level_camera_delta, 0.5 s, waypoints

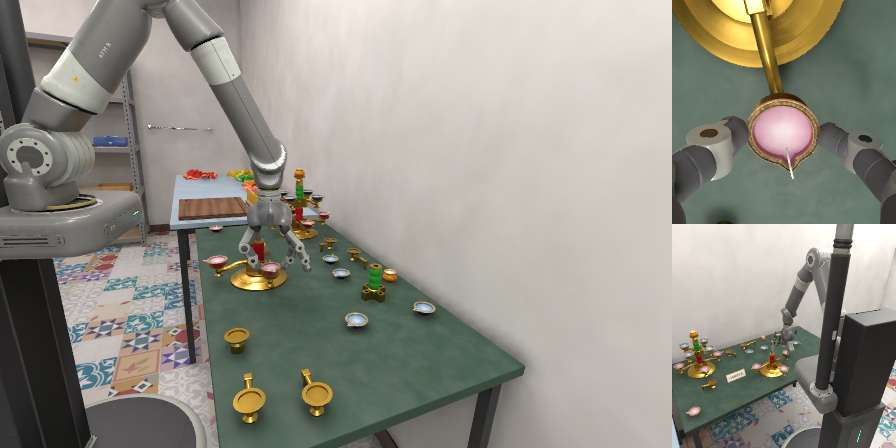R -160 354 811, 1 100 2, 97 -1 23, 49, tips 0 -38 176, 30 103 174, 0 34 178, -30 94 176. Base. Camera 455, 1 28 96, 100 -5 0

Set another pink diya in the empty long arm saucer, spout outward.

R500509499501501500486t500507499i500505497m500491498r500501500
